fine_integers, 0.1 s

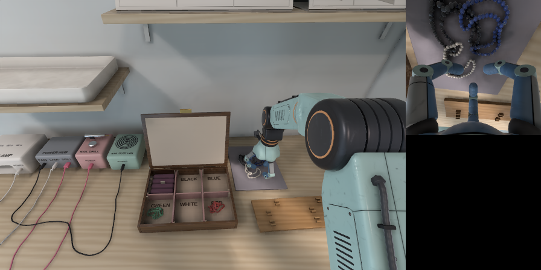R 541 -103 806, 0 0 -100, -43 -90 1, 40, tips 0 -28 133, 24 14 133, -24 14 133. Base. Head -8 39. Camera 68 198 1407, 76 -11 -64, -14 -99 0
54074,-10339,80600,30589,-6935,-51,4000,0,-2778,13257,2448,1419,13315,-2423,1388,13282,0,0,0,-1380,6894

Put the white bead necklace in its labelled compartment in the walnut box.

53994,-10313,79393,30591,-6934,-8,3992,0,-2789,13259,2458,1421,13307,-2427,1396,13274,5,-1,1,-1381,6872
